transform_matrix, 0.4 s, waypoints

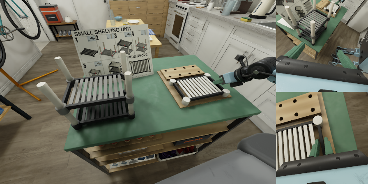R 520 -591 38, 57 -3 -82, -6 -100 0, 17. L 399 274 269, 22 -72 -66, -96 -29 -1, 110. Base. Head -17 46. Camera 214 -24 437, 66 -20 -72, -29 -96 0
right matrix: 0.822 -0.058 0.567 0.520 -0.049 -0.998 -0.031 -0.591 0.568 -0.003 -0.823 0.038; gripper: 0.017
left matrix: 0.183 -0.958 0.220 0.399 -0.631 -0.286 -0.721 0.274 0.754 -0.007 -0.657 0.269; gripper: 0.110
base: 0.000 0.000 0.000
head: -0.299 0.804

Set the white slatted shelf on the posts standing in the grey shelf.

right matrix: 0.821 -0.058 0.568 0.521 -0.049 -0.998 -0.031 -0.591 0.569 -0.002 -0.822 0.032; gripper: 0.000
